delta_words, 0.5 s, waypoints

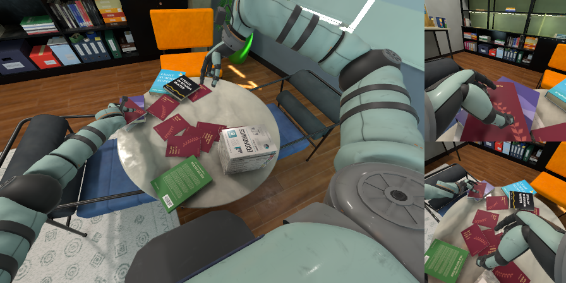R 0 280 402, -23 77 -60, -49 44 75, 41, tips 13 3 104, 13 75 105, 5 37 63. L -373 513 514, 26 64 72, 94 0 -34, 41, tips 13 -3 104, 13 -76 106, 5 -37 62. Base. Head -24 49. Camera 1334, 4 83 55, 100 -5 0

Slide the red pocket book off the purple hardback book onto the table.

R near 1 tipaway 0 open 1t500500500i500501500m500500500 L down 23 near 1 ccw 1 open 1t500500500i499499500m500500500 B500500500 E500500
